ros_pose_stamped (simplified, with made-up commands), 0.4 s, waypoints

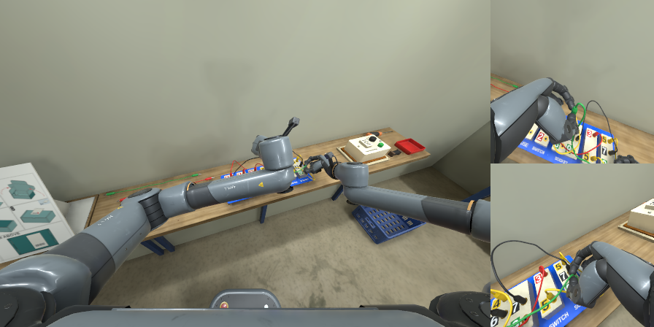R 604 -263 70, 25 67 -70, 86 -48 -15, 0, tips 16 37 107, 24 52 107, 6 44 68, -13 41 60. L 577 -105 211, 47 -54 -70, -63 -76 16, 0, tips 17 -36 108, 25 -57 109, 6 -45 63, -14 -43 56. Base. Head 0 48. Camera 130 0 622, 67 0 -74, 0 -100 0
right_pose: {position: {x: 0.6036, y: -0.2627, z: 0.0695}, orientation: {x: -0.808, y: -0.443, z: -0.294, w: 0.254}}
right_gripper: {position: 0.0000}
right_thumb: {thumb_x: 0.0165, thumb_y: 0.0367, thumb_z: 0.1071}
right_index: {index_x: 0.0245, index_y: 0.0523, index_z: 0.1068}
right_middle: {middle_x: 0.0056, middle_y: 0.0439, middle_z: 0.0681}
right_ring: {ring_x: -0.0134, ring_y: 0.0414, ring_z: 0.0597}
left_pose: {position: {x: 0.5767, y: -0.1050, z: 0.2111}, orientation: {x: 0.877, y: -0.285, z: 0.330, w: 0.201}}
left_gripper: {position: 0.0000}
left_thumb: {thumb_x: 0.0172, thumb_y: -0.0361, thumb_z: 0.1078}
left_index: {index_x: 0.0248, index_y: -0.0569, index_z: 0.1094}
left_middle: {middle_x: 0.0056, middle_y: -0.0451, middle_z: 0.0632}
left_ring: {ring_x: -0.0136, ring_y: -0.0433, ring_z: 0.0564}
base: {forward: 0.0000, left: 0.0000, turn_left: 0.000}
head: {pan: -0.001, tilt: 0.836}

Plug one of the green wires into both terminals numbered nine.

right_pose: {position: {x: 0.5931, y: -0.2885, z: 0.0963}, orientation: {x: -0.807, y: -0.444, z: -0.294, w: 0.255}}
right_gripper: {position: 0.0083}
right_thumb: {thumb_x: 0.0169, thumb_y: 0.0297, thumb_z: 0.1073}
right_index: {index_x: 0.0253, index_y: 0.0641, index_z: 0.1092}
right_middle: {middle_x: 0.0056, middle_y: 0.0437, middle_z: 0.0753}
right_ring: {ring_x: -0.0133, ring_y: 0.0403, ring_z: 0.0667}
left_pose: {position: {x: 0.5760, y: -0.1053, z: 0.2117}, orientation: {x: 0.877, y: -0.285, z: 0.330, w: 0.201}}
left_thumb: {thumb_x: 0.0210, thumb_y: -0.0499, thumb_z: 0.1001}
left_index: {index_x: 0.0238, index_y: -0.0449, index_z: 0.1015}
left_middle: {middle_x: 0.0056, middle_y: -0.0450, middle_z: 0.0628}
left_ring: {ring_x: -0.0136, ring_y: -0.0432, ring_z: 0.0564}
base: {forward: 0.0000, left: 0.0000, turn_left: -0.001}
